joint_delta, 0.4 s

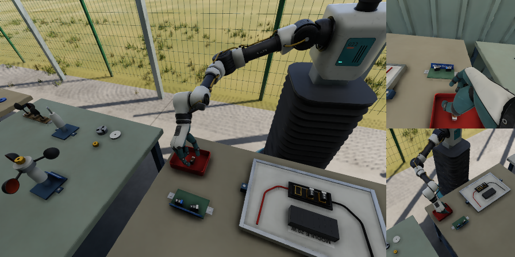R joints 6 70 83 85 -45 23, 495 -566 884, 22 46 -86, 90 -44 -1, 26, tips 15 18 124, 15 75 125, 6 44 74, -10 40 66, -21 39 60. Torso joints 301. Base. Camera 905 -429 1442, -70 -21 -68, -22 97 -7

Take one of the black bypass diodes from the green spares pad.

R606309555025391890499t500500500i500500500m500500500r500500500l501500499 B500500500
